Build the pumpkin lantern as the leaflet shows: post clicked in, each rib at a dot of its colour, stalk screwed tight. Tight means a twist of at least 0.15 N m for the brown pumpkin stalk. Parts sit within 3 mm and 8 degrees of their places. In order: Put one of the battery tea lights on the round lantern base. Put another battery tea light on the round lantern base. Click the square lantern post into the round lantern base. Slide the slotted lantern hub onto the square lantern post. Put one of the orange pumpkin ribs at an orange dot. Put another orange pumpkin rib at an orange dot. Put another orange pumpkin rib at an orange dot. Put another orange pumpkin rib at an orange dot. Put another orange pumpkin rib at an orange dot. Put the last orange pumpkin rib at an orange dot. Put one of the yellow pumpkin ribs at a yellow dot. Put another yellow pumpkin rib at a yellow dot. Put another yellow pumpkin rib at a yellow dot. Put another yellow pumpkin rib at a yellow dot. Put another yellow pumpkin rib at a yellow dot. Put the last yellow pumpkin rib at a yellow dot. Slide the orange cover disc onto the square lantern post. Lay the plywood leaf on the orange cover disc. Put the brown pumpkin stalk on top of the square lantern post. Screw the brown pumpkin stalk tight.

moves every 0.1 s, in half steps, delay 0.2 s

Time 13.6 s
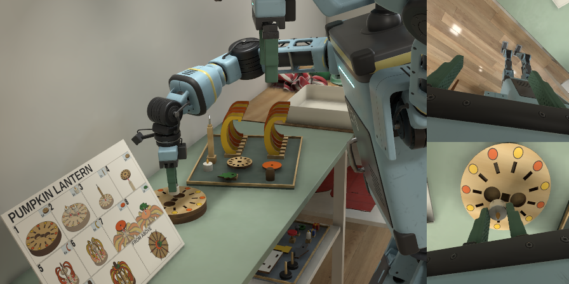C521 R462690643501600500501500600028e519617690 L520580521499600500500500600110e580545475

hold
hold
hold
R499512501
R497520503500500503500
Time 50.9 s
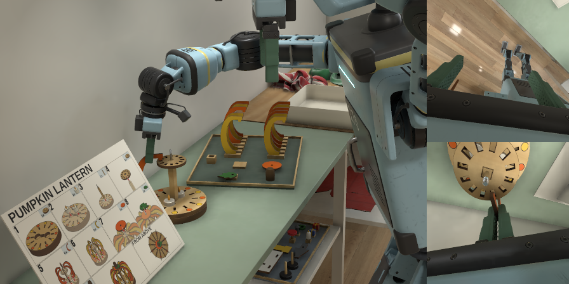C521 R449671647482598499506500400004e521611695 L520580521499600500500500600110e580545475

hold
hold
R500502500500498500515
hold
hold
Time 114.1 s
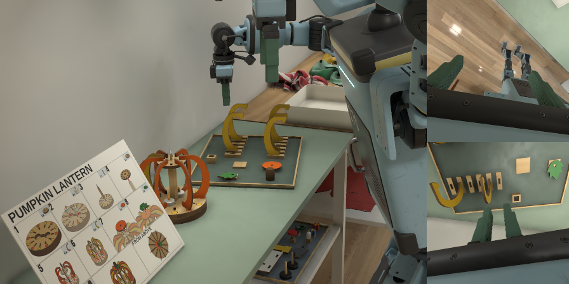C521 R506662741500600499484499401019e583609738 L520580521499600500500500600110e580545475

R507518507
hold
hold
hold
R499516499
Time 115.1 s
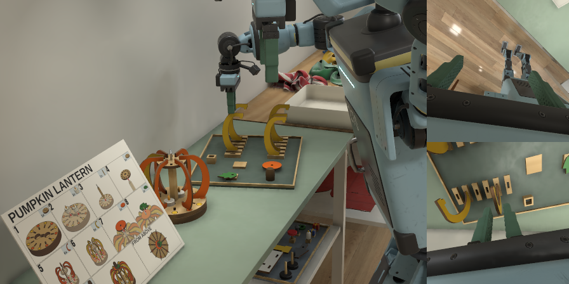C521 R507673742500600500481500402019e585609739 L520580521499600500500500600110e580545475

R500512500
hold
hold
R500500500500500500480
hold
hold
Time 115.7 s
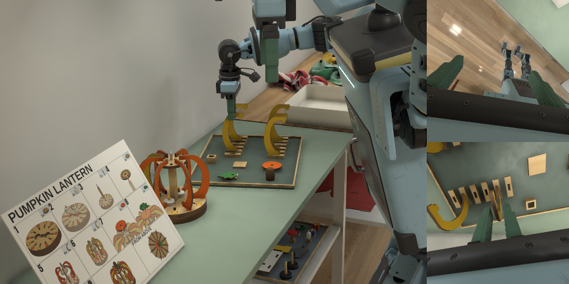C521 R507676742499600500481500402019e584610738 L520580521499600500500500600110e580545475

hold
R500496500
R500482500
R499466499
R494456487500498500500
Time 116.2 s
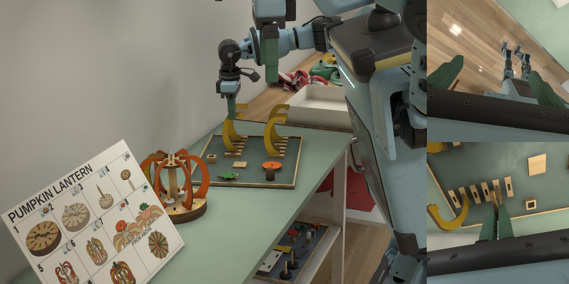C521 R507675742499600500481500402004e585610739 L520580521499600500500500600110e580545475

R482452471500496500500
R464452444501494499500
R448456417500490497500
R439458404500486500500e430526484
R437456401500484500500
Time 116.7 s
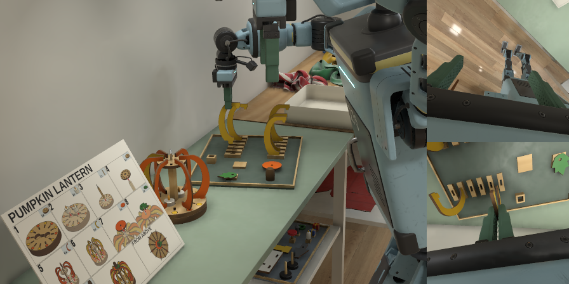C521 R502663733500600500485500401004e578613737 L521580521499600500500500600110e580545475

R438454400500484500500
R437456398500482500500
R437458398500480500500e408504456
R437458398499480499500e411476453
R437456398499480501500e418454452
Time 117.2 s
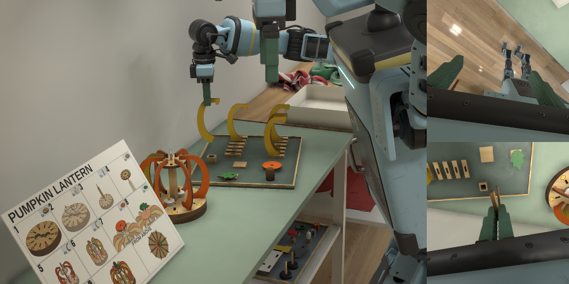C521 R484650703500600500502500400004e554617728 L520580521499600500500500600110e580546475

R438456400499478501500e422446448
R438458400500478500500e424444439
R437458398500478500500e427448429
R436458397499478501500e433448421
R437466398499478501500e432460411
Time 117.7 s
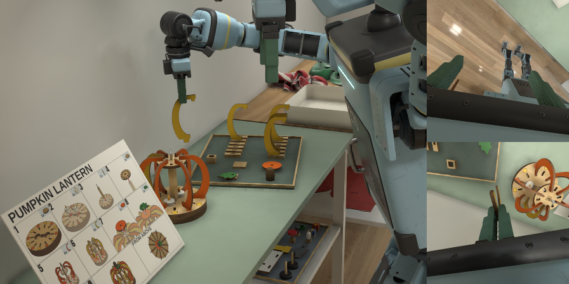C521 R467638675500600500522500403004e533603712 L520579521499600500500500600110e580546475

R437472395499478501500e437470401
R439486394500480500500
R440504398501482501500
R449534409501482501500
R465572433500482503500
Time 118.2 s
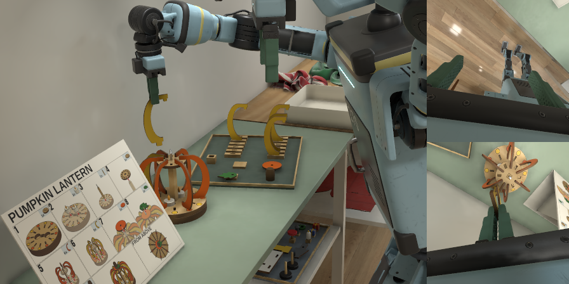C521 R453631650500600500539500408004e517596684 L520580521499600500500500600110e580545475

R481598458499484501500
R497606484499488501500
R510598502500490500500
R522586513500492500500
R529576517500492500500
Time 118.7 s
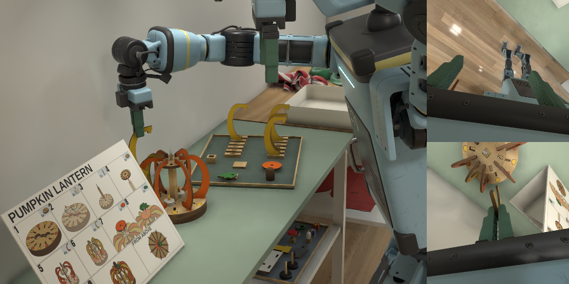C521 R447653637500600501552501414004e514607677 L520580521499600500500500600110e580545475

R525556516
R518538511
R508518506
R503506503
hold
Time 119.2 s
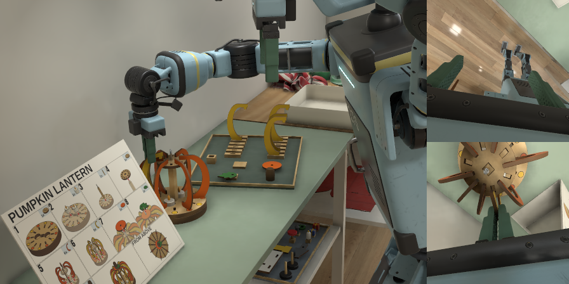C521 R452669640500600501556501417004e516614684 L520580521499600500500500600110e580546475

hold
R500502500497500500500
R500504497
R501506499497500500500
R500508500
R500510500
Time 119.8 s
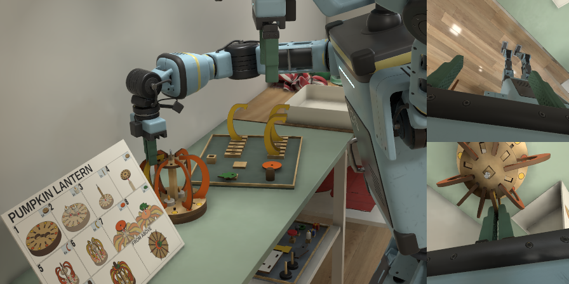C521 R452669640500600499556500417004e517615685 L520580521499600500500500600110e580545475

R500512500
R500512500
R500510500
hold
hold
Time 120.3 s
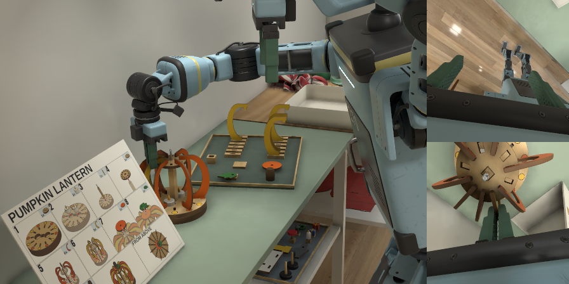C521 R452672640500600499556499417004e517616685 L520580521499600500500500600110e580545475

hold
R500502500500500500515
hold
hold
hold
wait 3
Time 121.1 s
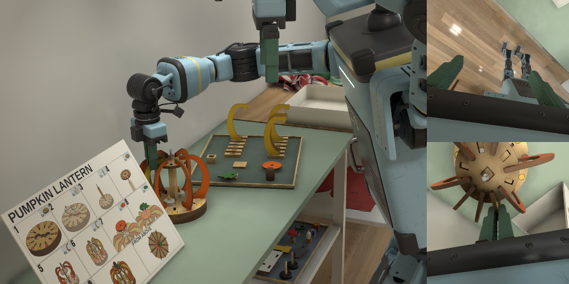C521 R452672640500600499556499417014e517616685 L520580521499600500500500600110e580546475

hold
R500496500
R500478500
R501456501
R512444513500502500500
R528448531500504500500
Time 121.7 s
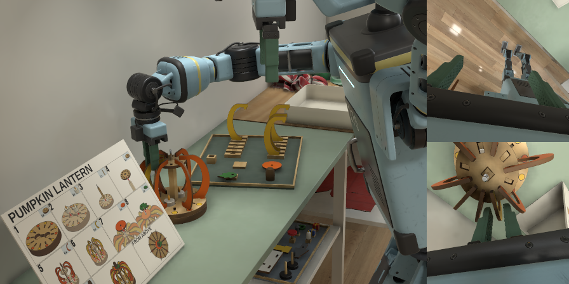C521 R452668640499600499556499417019e517614685 L520580521499600500500500600110e580545475

R549458555500510500500
R568470574499514499500
R580482584500518497500
R581488586501520499500
R583494584501522499500
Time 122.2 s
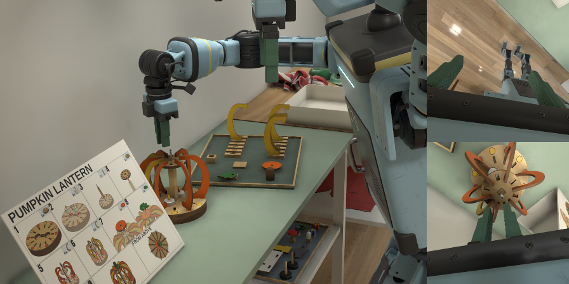C521 R466658656499600499547499412019e527610705 L520580521499600500500500600110e580546475

R584498586500522497500
R585502585500524497500
R585502585499526499500
R584502583499526499500
R586504582501526499500
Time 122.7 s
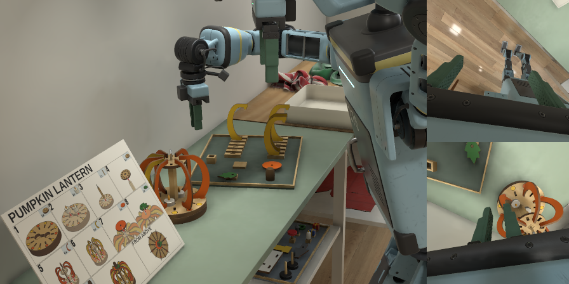C521 R488657679499600499527499404019e551610727 L520580521499600500500500600110e580546475

R586506579501526499500
R584506580500526497500
R584506580500524497500
R587506581501524499500
R587506578500522500500
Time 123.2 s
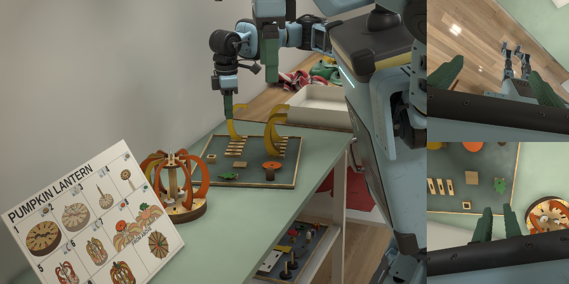C521 R511659701500600499503499400019e580608738 L520580521499600500500500600110e580546475

R587506578500520500500e615488500
R583508573501518499500
R575510567501514499500
R565510555499510499500
R550512541499508499500
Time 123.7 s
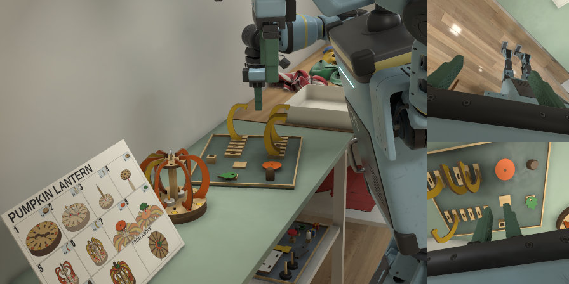C521 R533661722500600500485500401019e610604738 L520580521499600500500500600110e580546475

R527518524
R509522510
R501516501
R500506500
hold
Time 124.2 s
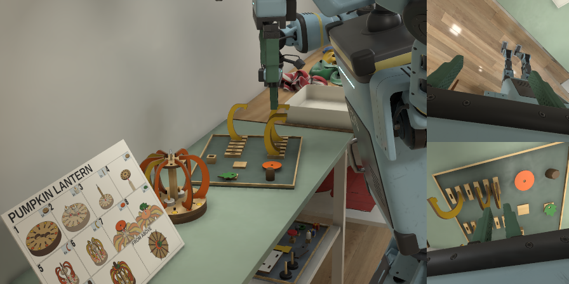C521 R540665728500600499482499402019e617602736 L520580521499600500500500600110e580546475

hold
R500514500501502501500
R499530501
R499540501e494506502
R500542500e494508502
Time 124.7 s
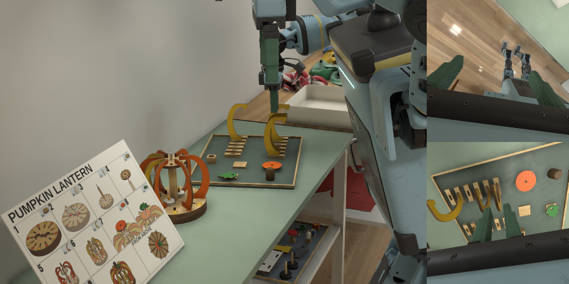C521 R540670728500600500481500402019e617602736 L520580521499600500500500600110e580546475

R501532501
R501522501
R500510500
hold
hold
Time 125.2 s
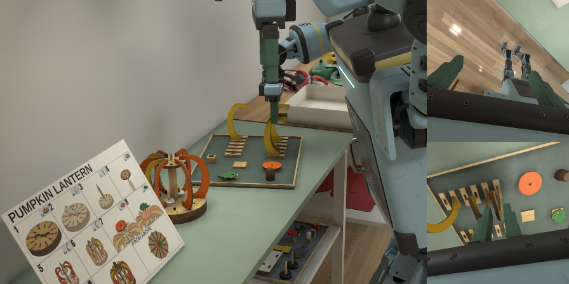C521 R540676729500600500481500402019e616603736 L520580521499600500500500600110e580545475

R500500500500500500480
hold
hold
hold
R500492500
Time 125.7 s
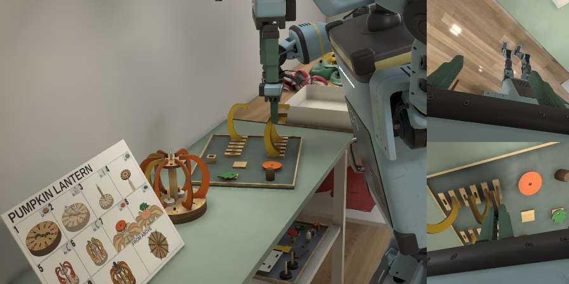C521 R540676728500600500481500402004e616603736 L520580521499600500500500600110e580545475

R500478500
R493466498501502501500
R486462496500504500500
R461468489500510500500
R429482480500518500500
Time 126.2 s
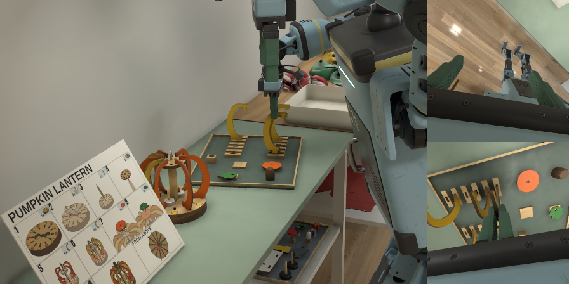C521 R538669728499600500479500402004e616603736 L521580521499600500500500600110e580545475

R407490467501528499500
R396494458501536499500
R395494451501540501500
R400494447501544501500
R404496443500546500500
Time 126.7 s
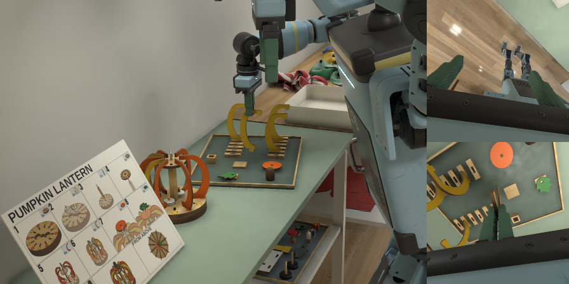C521 R515666718500600500454500411004e590607739 L520580521499600500500500600110e580545475

R407496440500548500500e394510479
R411498435501550501500
R412496431501550501500
R418496425500550500500
R421498423500548500500
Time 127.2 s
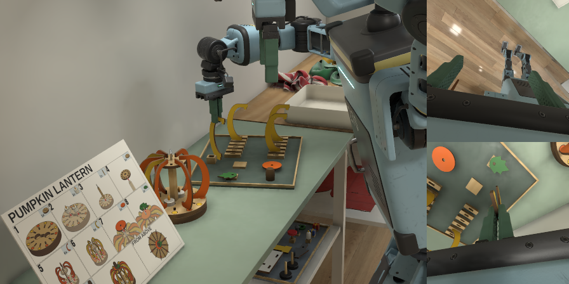C521 R491665701500600500420500441004e562610733 L520580521499600500500500600110e580546475

R423498419501546501500
R426498413501544501500
R432498411501540501500
R440500411501534501500
R452502422500526500500e441496440
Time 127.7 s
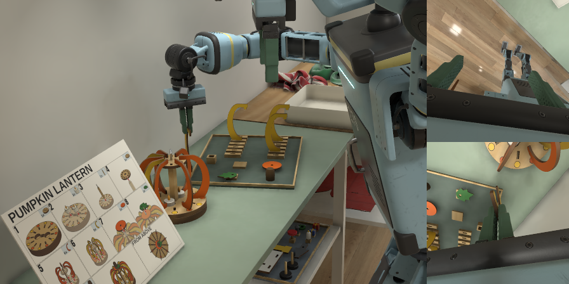C521 R471664678500600500402500479004e538612717 L520580521499600500500500600110e580546475

R467508436500518500500
R480514453501510501500
R493526471500504500500
R499522487
hold
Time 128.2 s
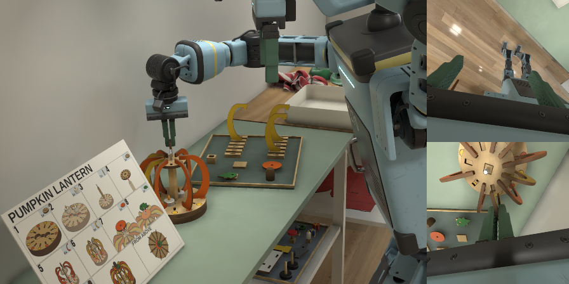C521 R463667662501600501400501494004e528613705 L520580521499600500500500600110e580545475

R501502499
hold
hold
R500500503498500504500
R501502504498500507500
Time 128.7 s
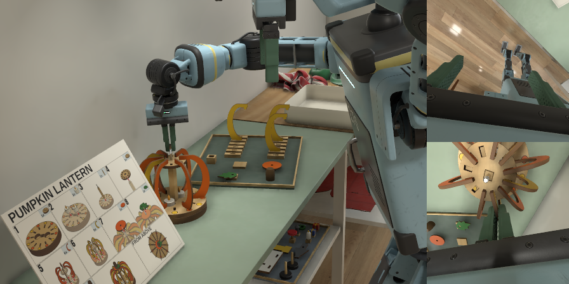C521 R463669662500600500400500494004e528613705 L520580521499600500500500600110e580545475

R503506503
R501510501
R500512500
R500512500
R500510500
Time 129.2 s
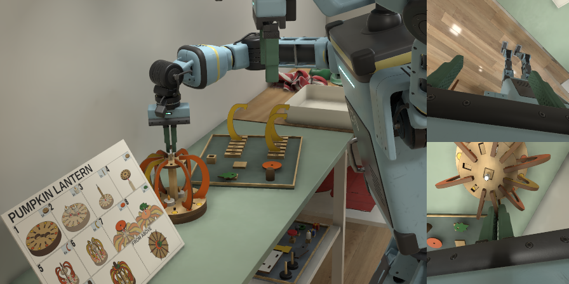C521 R463670663498600499400498494004e529614707 L520580521499600500500500600110e580546475

R500510500
hold
hold
hold
hold
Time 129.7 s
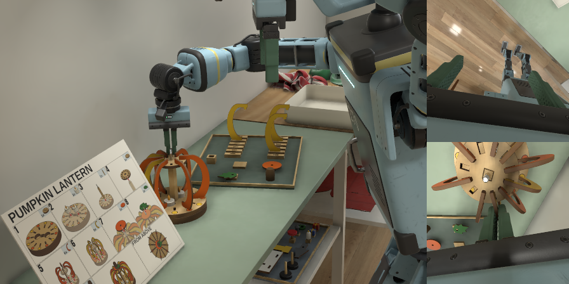C521 R463672663498600499400498494004e529615707 L520580521499600500500500600110e580546475

R500502500500500500515
hold
R500500500
hold
R500488500
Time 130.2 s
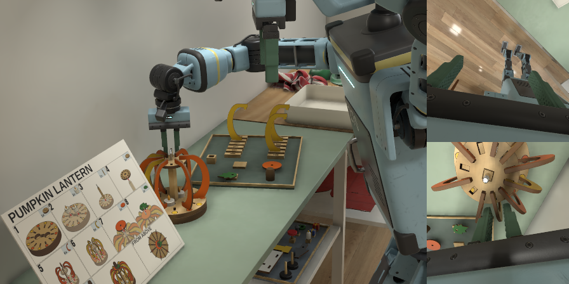C521 R463672663498600499400498493019e529615707 L520580521499600500500500600110e580546475

R500470500
R505464512500498500500
R515476535500492500500
R529490563500486500500
R541498589500476500500
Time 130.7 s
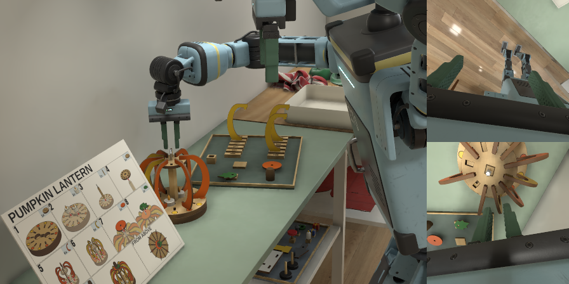C521 R465666666498600499400497491019e531613710 L520580520499600500500500600110e580545475

R547502602501468499500
R549502606501464499500
R549500604499460499500
R549500604499458499500
R549500604501456499500
